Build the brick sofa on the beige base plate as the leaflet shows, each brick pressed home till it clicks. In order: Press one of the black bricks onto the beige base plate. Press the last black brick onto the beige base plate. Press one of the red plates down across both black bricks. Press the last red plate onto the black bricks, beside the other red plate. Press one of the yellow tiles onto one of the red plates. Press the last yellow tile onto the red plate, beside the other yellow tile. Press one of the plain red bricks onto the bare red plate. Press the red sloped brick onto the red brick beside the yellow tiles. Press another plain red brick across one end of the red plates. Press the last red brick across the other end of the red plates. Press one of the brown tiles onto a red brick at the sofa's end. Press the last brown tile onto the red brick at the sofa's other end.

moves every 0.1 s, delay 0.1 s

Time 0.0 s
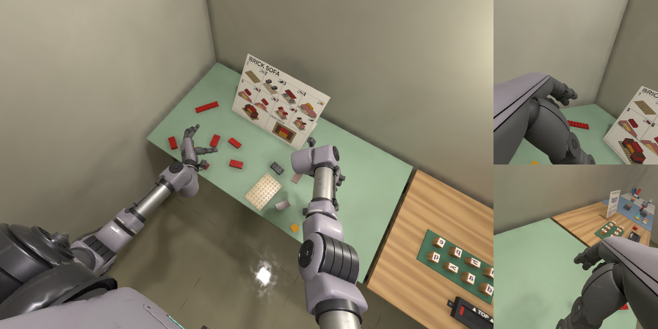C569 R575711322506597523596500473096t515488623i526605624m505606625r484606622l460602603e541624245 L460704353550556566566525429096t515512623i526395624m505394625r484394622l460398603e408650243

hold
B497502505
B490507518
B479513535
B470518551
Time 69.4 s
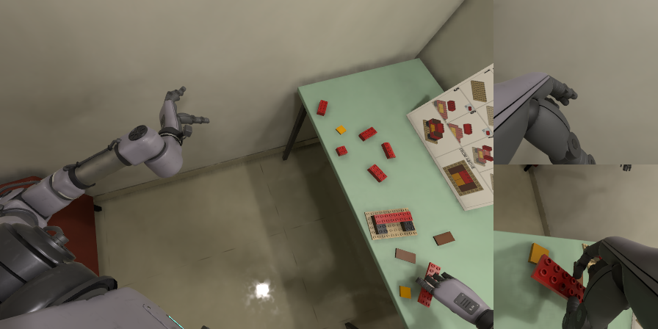C569 R643701228518592534420493560015t515525608i523566609m505544568r488541560l473539555e590630161 L460649353550556566566525429096t515512623i526394624m505394625r484394622l460398603e379626266

R497496508500505501500
R494492518500511503500
R490490530501519504500
R487489542502526505500
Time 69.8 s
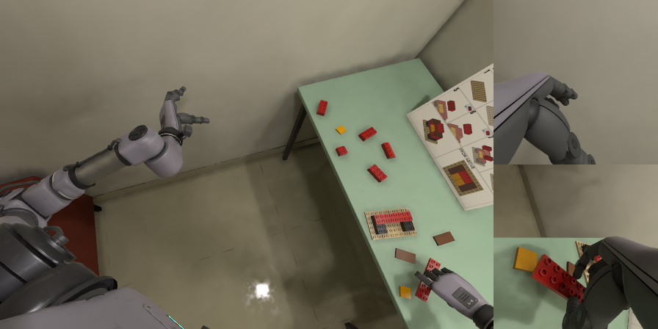C569 R641699233519593532428491569015t515525608i523566609m505544568r488541560l473539555e589631160 L460649353550556566566525429096t515512623i526394624m505394625r484394622l460398603e379626266

R484490549503531507500
R482491555504535507500
R483493555505535506500
R484497551505532505500t500504499i500496499
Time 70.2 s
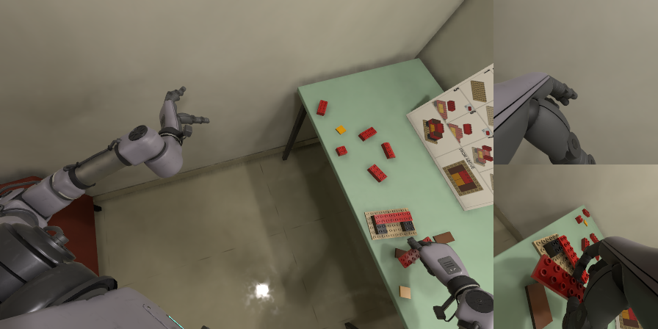C569 R635695254523594526467483593015t515525608i523566609m505544568r488541560l473539555e579639162 L460649353550556566566525429096t515512623i526394624m505394625r484394622l460398603e379626266

R487503542505526503500m500500499r500500499l500500499
R491510532504520502500m500500498r500501498
R495514517502511501500t501505498i500495498l500501498
R498514506m500500498r500501498
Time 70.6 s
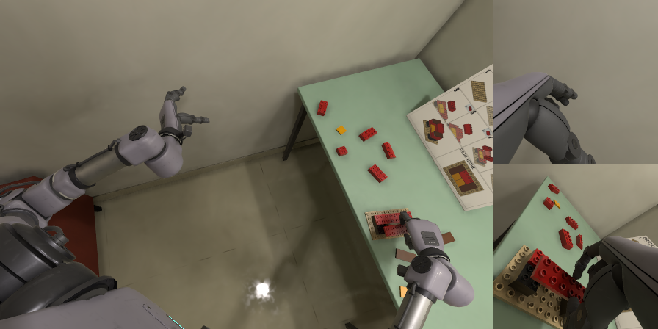C568 R630697270526594523502476597015t515525609i523565610m505544566r488542559l473539554e564649176 L459649353550556566566525429096t515512623i526394624m505394625r484394622l460398603e379626266

R500509500500501499500t501504498
Rt501503499i500497499m500500501r500500501
Rt500503499r500499502l500499501
Rm500500502l500499502
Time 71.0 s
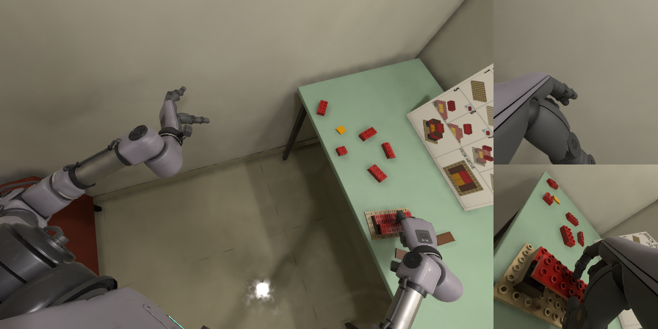C569 R630700270527593523503476597015t515525608i523566610m505544566r488542558l472540552e561650179 L460649353550556566566525429096t515512623i526394624m505394625r484394622l460398603e379626266

hold
R500502500
R500504500499501499500
R500505500
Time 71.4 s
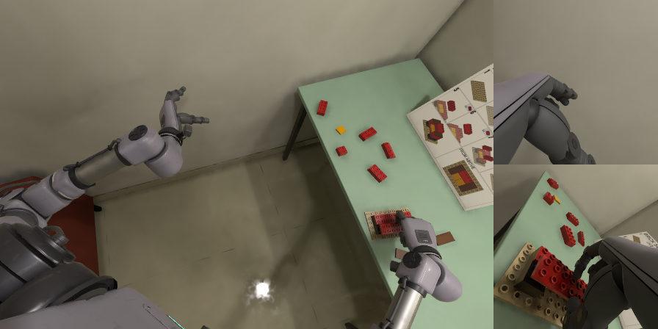C569 R630700270528593522503476597015t515525608i523566610m505544567r488541560l473539554e561650179 L460649353550556566566525429096t515512623i526394624m505394625r484394622l460398603e379626266

R499504500
R500503500
R500503500
R500503500
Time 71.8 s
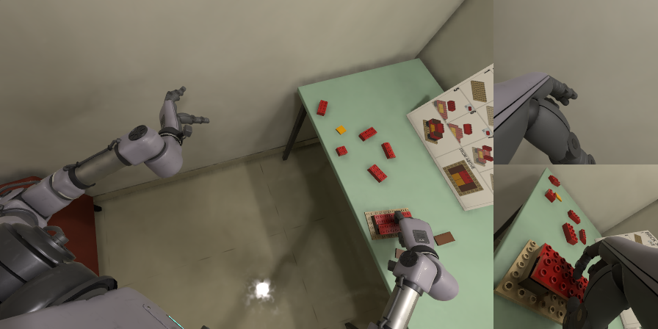C569 R630702270529593521504477597015t515525608i523566610m505544567r488541560l473539554e560651180 L460649353550556566566525429096t515512623i526394624m505394625r484394622l460398603e379626266

hold
R500502500
hold
hold
